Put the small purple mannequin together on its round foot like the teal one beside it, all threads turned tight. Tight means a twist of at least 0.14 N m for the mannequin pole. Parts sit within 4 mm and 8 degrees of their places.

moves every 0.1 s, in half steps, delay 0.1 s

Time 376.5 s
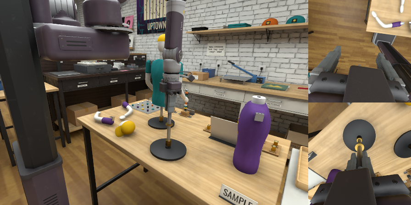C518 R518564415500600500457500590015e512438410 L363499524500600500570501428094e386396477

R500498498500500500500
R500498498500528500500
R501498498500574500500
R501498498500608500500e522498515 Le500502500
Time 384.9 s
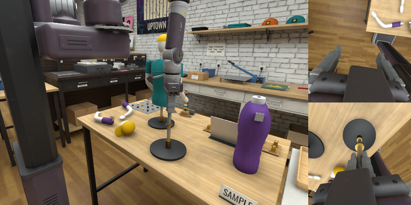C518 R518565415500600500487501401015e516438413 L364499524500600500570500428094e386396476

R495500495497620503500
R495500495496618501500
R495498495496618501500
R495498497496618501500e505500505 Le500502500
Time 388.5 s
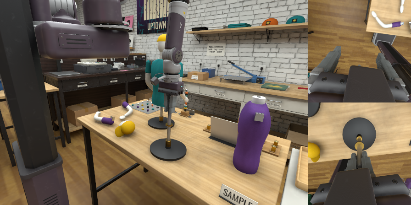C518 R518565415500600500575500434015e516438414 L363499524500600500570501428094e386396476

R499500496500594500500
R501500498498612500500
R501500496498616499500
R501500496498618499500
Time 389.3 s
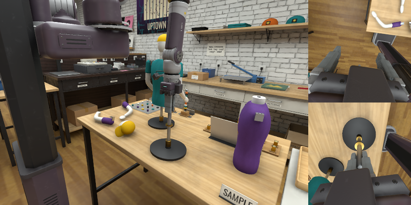C518 R518565416500600501427500431016e517438413 L363499524500600500570500428094e386396476

R500500492496618501500
R498500492496618501500
R497500495497620503500
R497500497497618503500
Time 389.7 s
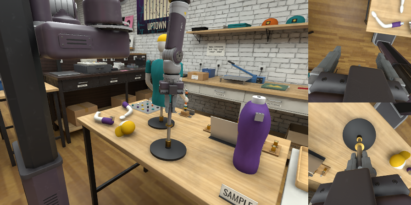C518 R518565415500600501401500513016e517438414 L363499524500600500570501428094e386396476

R497500497497610503500
R497500497499568502500
R499500496500524502500
R499500496
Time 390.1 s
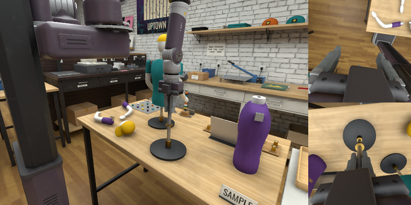C518 R518565415500600500421500561016e518438415 L363499524500600500570501428094e386396476

R499500496500502502500
hold
hold
R499500496500500502522
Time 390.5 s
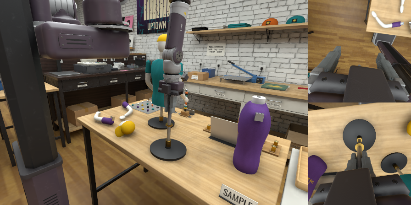C518 R518565415500600500421500562016e518438415 L363499524500600500570501428094e386396476

hold
hold
hold
R500496498500500500514
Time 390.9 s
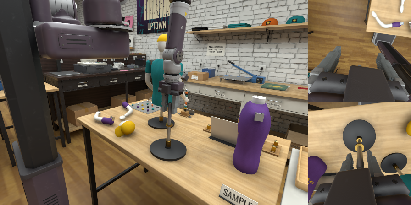C518 R518565415499600500421499561038e518438415 L363499524500600500570501428094e386396476

R500480498
R500464498500500500516
R502450500
R501444498e497444495 Le500502500
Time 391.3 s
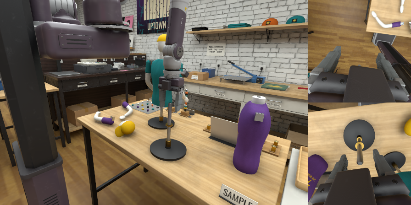C518 R518558415499600500421500562068e516431413 L363499524500600500570501428094e386396476

R500452498
R500464498
R501480498
R501494498
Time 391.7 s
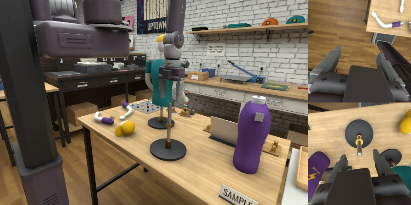C518 R518550415499600500421500562068e515423412 L363499524500600500570500428094e386396476

hold
R500500498
hold
R504500499502496500500
R515500500502490500500
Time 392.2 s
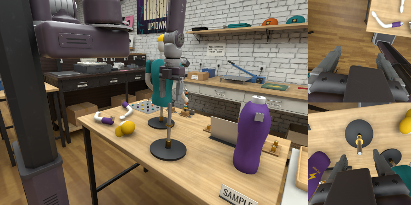C518 R518550415499600500420499561068e515424412 L363499524500600500570501428094e386396476

R530500503500482500500e518502499 Le500502500
R547500505498474500500
R564500506500464498500
R578498505500456498500e526508479
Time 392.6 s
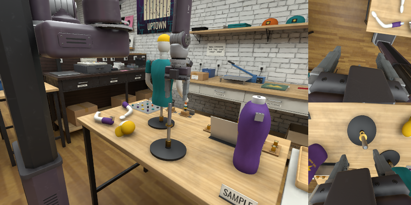C518 R528550417500600499410500544068e520424411 L363499524500600501570501428094e386396476

R589494502500450500500
R600488497500444500500
R607484489500438500500
R611482482500434500500
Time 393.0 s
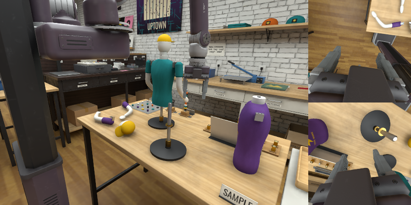C518 R549548416500600499400500503068e527426405 L363499524500600501570501428094e386397476

R611478473500432500500
R608472464500432500500
R604466457500432500500
R597464450500434498500
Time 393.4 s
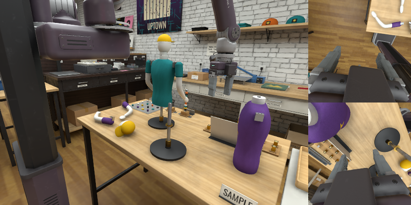C518 R573542409499600499411499454068e535429397 L364499524500600500570500428094e386397476

R586464449502438500500
R575464448502444500500
R564466451500450500500
R549470456500456500500
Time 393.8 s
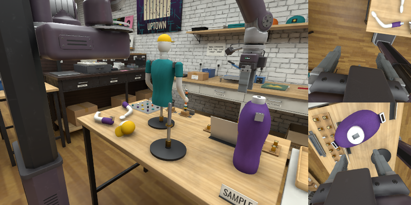C518 R590534398499600499439499421068e539432388 L364499523500600500570501428094e386397476

R536476464501466498500
R524480471501476498500
R514486482500484500500
R504494491
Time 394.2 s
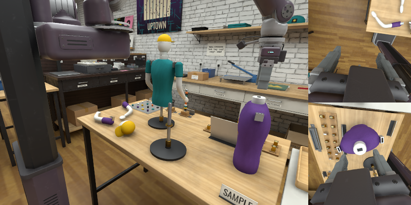C518 R596530392500600500456500410068e541433384 L364499523500600500570501428094e386397476

hold
hold
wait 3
R496496499
hold
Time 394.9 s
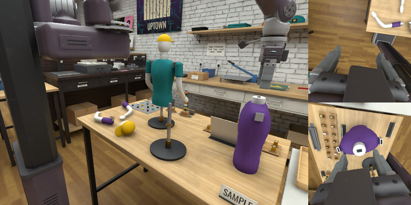C518 R596530392500600500456500410068e541433384 L364499524500600500570501428094e386397476

hold
hold
R498518500
R498536500501498498500
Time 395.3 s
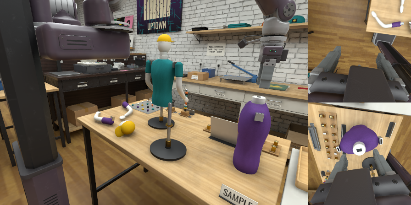C518 R596531392500600500456500410068e541434384 L363499524500600500570501428094e386397476

R498546500
R498550500
R498546500
R498534499500500500500
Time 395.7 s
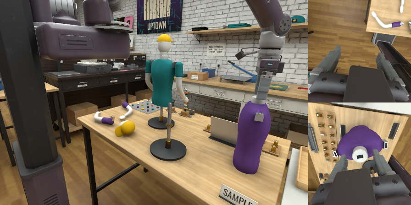C518 R596542392500600500457500410068e543441385 L364499524500600500570501428094e386397476

R498518499
hold
hold
R498498499500500500460
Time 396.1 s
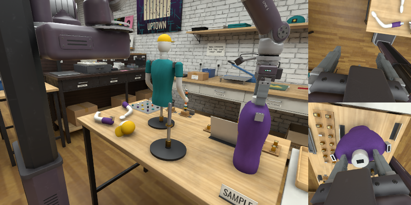C518 R596545392500600500457500410068e544443385 L363499523500600501570501428094e386397476

R498498499500500500460
R500498498500500500460
R500498498500500500465
R498498499
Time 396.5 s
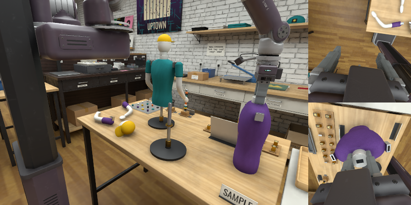C518 R596545392500600500457500410034e544443385 L364499524500600500570501428094e386397476

hold
hold
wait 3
R498476499 L515516502500496500496
R492454500 L536534505500490500491
